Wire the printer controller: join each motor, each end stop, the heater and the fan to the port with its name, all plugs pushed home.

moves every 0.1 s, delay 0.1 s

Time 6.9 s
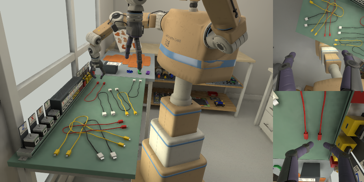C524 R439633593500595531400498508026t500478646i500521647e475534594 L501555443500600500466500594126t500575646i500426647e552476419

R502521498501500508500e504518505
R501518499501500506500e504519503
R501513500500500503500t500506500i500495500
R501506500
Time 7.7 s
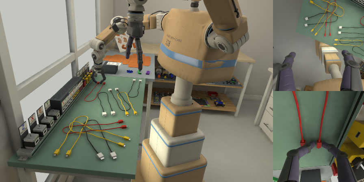C524 R439641592493594532401489508014t500484646i500515647e476540595 L501555442500600500466500594126t500575646i500426647e551476419

Ri500494500
Rt500506498i500489496
Rt500520489i500469481
Rt500533479i500455463
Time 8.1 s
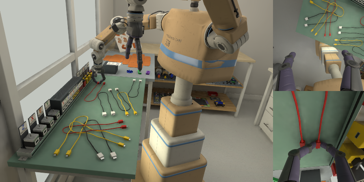C524 R439641592492594532401489508007t500487645i500511646e476540595 L501555443500600500466500594126t500575646i500426647e551476419

R500502500t500535476i500452458
R501498500t500534477i500453459
R503493498500498500500
R505482493500492499500t500532480i500454463
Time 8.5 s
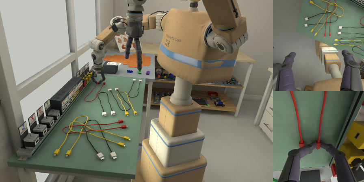C524 R439641592492595532401489507006t500488644i500510646e476539596 L501555443500600500466500594126t500575646i500426647e552475419

R505473486500485498500t500527485i500460471
R504472474500475498500t500522489i500466478
R502475463501467498500t500519491i500470482
R501481458501465497500t500523488i500465477
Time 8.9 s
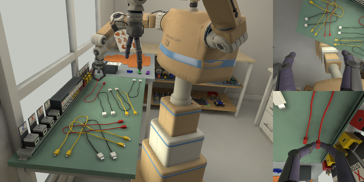C524 R440630582484595528404492473006t500487644i500510646e476532597 L501555443500600500466500594126t500575646i500426647e552475418

R500487454501464497500t500527485i500461473
R499491453501464498500t500530481i500457467e494491478
R498494453501464498500t500533478i500454462e494491475
R497497453502464498500t500534477i500453459
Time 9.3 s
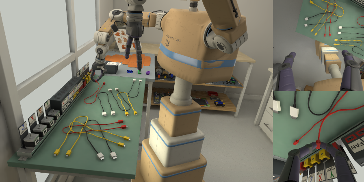C524 R440627561475595518432496427006t500488644i500510646e474528588 L501555443500600500466500594126t500575646i500426647e552476419

R495501454502464499500
R491506457501465499500
R490511464501467499500
R491511475501474500500e500514489
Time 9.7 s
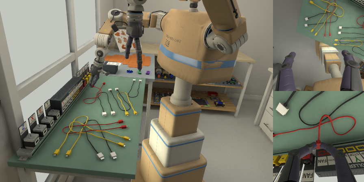C524 R436630543470595507477499403006t500488644i500510646e473529578 L501555443500600500466500594126t500575646i500426647e552476419

R493508487501484500500
R496504495500492501500
Rt500529482i500457467
Rt500524487i500463475
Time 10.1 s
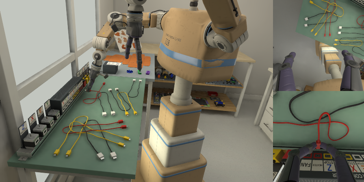C524 R434633539469595503492500400006t500488644i500510646e473532577 L501555443500600500466500594126t500575646i500426647e551475418

Rt500519491i500470482
Rt500515494i500475487
Rt500516493
hold
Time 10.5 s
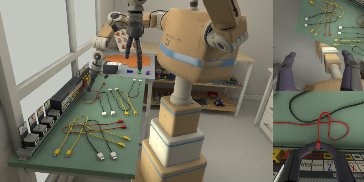C524 R434632539469595502492500400007t500487645i500510646e473532577 L501555443500600500466500594126t500575646i500426647e551475418

R502498499
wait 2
R501499500
hold
R497497501498499500500
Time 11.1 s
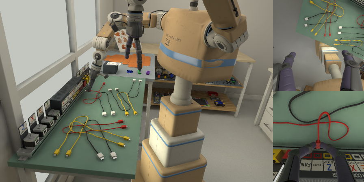C524 R434633539469595502492500400007t500487645i500510646e473532577 L501555443500600500466500594126t500575646i500426647e551475418

R490495502495498502500
R486495502495498502500
R487496502497499501500
R490498501
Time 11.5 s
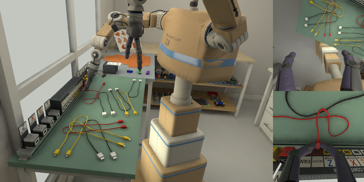C524 R429631539468595496494494400007t500487645i500510646e473532581 L501555443500600500466500594126t500575646i500426647e551475418

R494498501
R498498501
R499498501500500501500
R499499500
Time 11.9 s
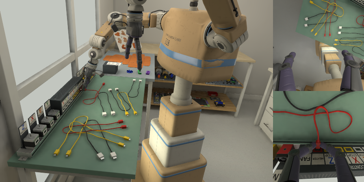C524 R427631540467594496494494400007t500487645i500510646e473532580 L501555443500600500466500594126t500575646i500426647e551475418

R499499500
R498499500
R497499501
R496498502
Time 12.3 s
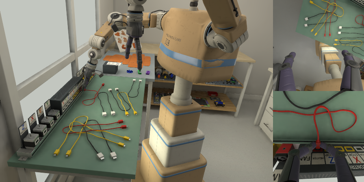C524 R426632540467594496494494400007t500487645i500510646e473533580 L501555443500600500466500594126t500575646i500426647e551475418

R496498502t500521489i500471483
R494498502t500525486i500466478
R493499502t500528483i500462473
R492499502t500531481i500458468
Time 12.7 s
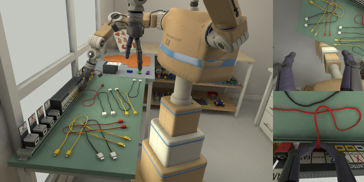C524 R424632540467594496495494400006t500488644i500510646e473533579 L501555443500600500466500594126t500575646i500426647e551475418

R493499503t500533478i500454463
R493498503t500534477i500453460
hold
Ri500452459
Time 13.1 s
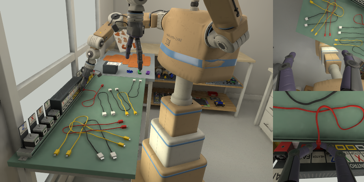C524 R424632540468595496495494400006t500489644i500511646e473534578 L501555442500600500466500594126t500575646i500426647e551475418

hold
hold
hold
hold
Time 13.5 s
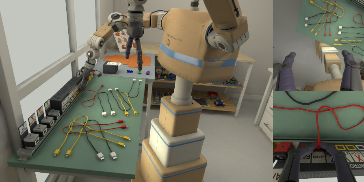C524 R424632540468595496495494400006t500489644i500510646e473534578 L501555442500600500466500594126t500575646i500426647e551475418

hold
hold
hold
hold
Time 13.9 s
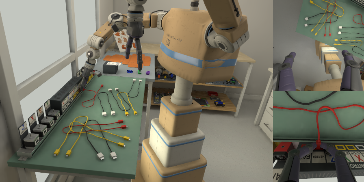C524 R424632540468595496495494400006t500489644i500510646e473534578 L501555442500600500466500594126t500575646i500426647e551475418

hold
R492498503
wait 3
R496498502500500501500t500518491i500471484
R501499501500500500500t500500501i500499500
R501499501t500498500i500502500
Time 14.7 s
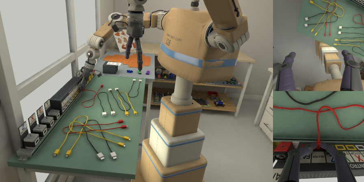C524 R424632540468595496495494400006t500488644i500511646e473533578 L501555442500600500466500594126t500575646i500426647e551475418

R501499501t500497500i500503500
R502496500t500498499
R505491500500502500500
R509484502500507499500t500501500
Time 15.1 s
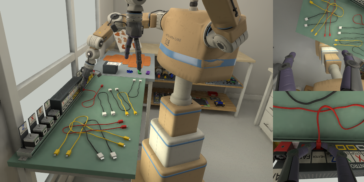C524 R424631540468595496495494400013t500485644i500514646e473533579 L501555443500600500466500594126t500575646i500426647e551475418

R512479505501513499500t500498501i500505500
R516480511501522498500t500496501i500506500
R518482517500530497500t500495501
R520487523500534497500t500496501i500503500
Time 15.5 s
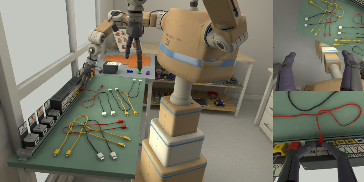C524 R429624544470595504470495405020t500482645i500519646e473529582 L501555443500600500466500594126t500575646i500426647e551475418

R521491527500535496500
R521496528500535496500
R521499529499535497500e500497507
R520502530499535497500t500499500e501495508
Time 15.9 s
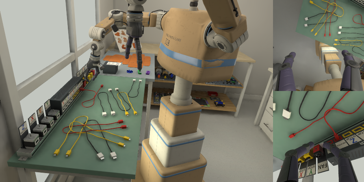C524 R437621556481597516426497432025t500479646i500520646e474528586 L501555443500600500466500594126t500575646i500426647e552475418

R519503530498535497500e502497512
R518506529498535497500e502503513
R518509528498535498500e504507516
R516512525498533499500e504509515
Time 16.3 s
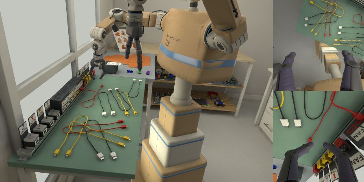C524 R444624569494598520402499478026t500479646i500521646e475528594 L501555443500600500466500594126t500575646i500426647e552475419

R514514521498531499500e504513513
R509512515498524499500e502513508
R506509508499515499500e502508503
R503504503499507500500e500504500
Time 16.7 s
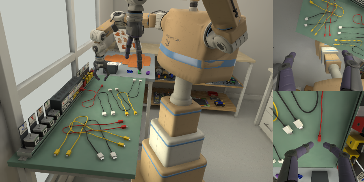C524 R449630578504598518402500518026t500478646i500521646e476533598 L501555443500600500466500594126t500575646i500426647e552476419

hold
hold
hold
hold
hold
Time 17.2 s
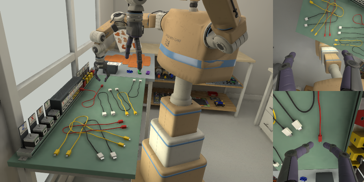C524 R449631578504598517402501522026t500478646i500521646e477533599 L501555443500600500466500594126t500575646i500426647e552475419

R501498499
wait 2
R502498499
hold
R501499499
R500505500500498500500
R500513501500497500500
R499520501500497501500
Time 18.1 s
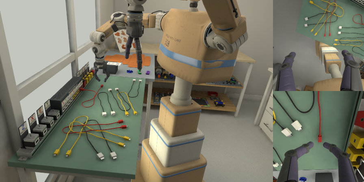C524 R448633578504598517402501520026t500478646i500521646e476535598 L501555443500600500466500594126t500575646i500426647e552475419

R500523501501497501500
R501517500
R501510500t500504500i500496500
R501503500
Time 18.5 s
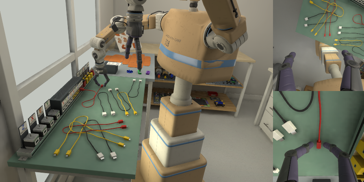C524 R448641578503598518402500517025t500479646i500520646e476539595 L501555443500600500466500594126t500575646i500426647e552475419

hold
Rt500504500i500496500
Rt500504500i500496500
Rt500504500i500496500
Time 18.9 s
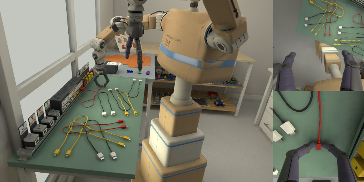C524 R448641578503598518401500517018t500482646i500516646e476540595 L501555443500600500466500594126t500575646i500426647e552475419

Rt500505500i500496500
Ri500496500
Rt500505500i500496500
Rt500505500i500496500
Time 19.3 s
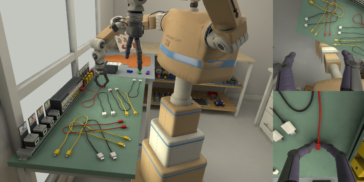C524 R448641578504598518401501517011t500484646i500512647e476540595 L501555443500600500466500594126t500575646i500426647e552476419

Rt500508497i500489496
Rt500523488i500469481
Rt500535477i500455463
Rt500536474i500453458
Rt500536475i500452458
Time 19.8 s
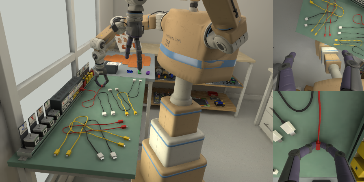C524 R448642578503598518401500517006t500488645i500510646e476540595 L501555443500600500466500594126t500575646i500426647e552476419

R501496500t500535476i500452459
R501489501500498500500
R502478503500491500500t500533479i500454462
R503469507500483500500t500528483i500459470
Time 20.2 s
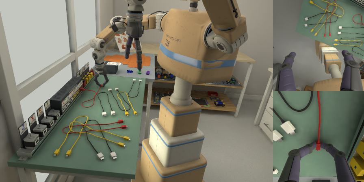C524 R448639579503598518401500514006t500488645i500510646e476537598 L501555443500600500466500594126t500575646i500426647e552475419

R504465516500473500500t500523488i500465478
R505465525500466500500t500518492i500471484e514473532
R505471534500463500500t500522489i500467479
R505478540500461499500t500526485i500462474
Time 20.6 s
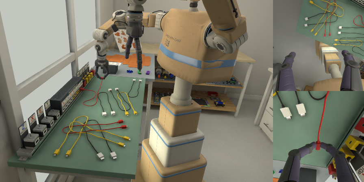C524 R448625587495598517404499472007t500487645i500510646e482526612 L501555443500600500466500594126t500575646i500426647e551475418

R505487542500462499500t500530482i500458469
R503492544500461500500t500533479i500455464
R501500545501461500500t500536476i500452458
R499507543501461500500e528513525 Le498502502
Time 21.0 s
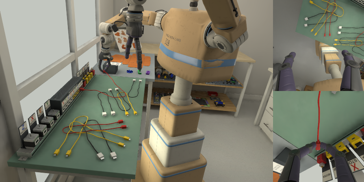C524 R448621606487599511434500425006t500488645i500510646e495526629 L501555443500600500466500594126t500575646i500426647e551475418

R496515537501463500500t500535476
R494521531501465500500
R494519518500473501500
R496513509500482501500
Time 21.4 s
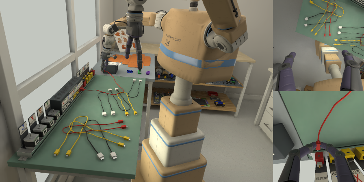C524 R445629620484599504480500402006t500488645i500510646e500531634 L501555443500600500466500594126t500575646i500426647e551475418

R498505503500491501500
Rt500530481i500456465
Rt500525486i500462474
R502498499t500520490i500469481
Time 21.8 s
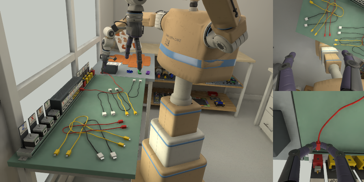C524 R444632622483598501492500400006t500488645i500510646e500531634 L501555443500600500466500594126t500575646i500426647e551475418

R500499499t500516493i500474486
R492499500500499504500
R484499500499498508500
R482499501499499506500
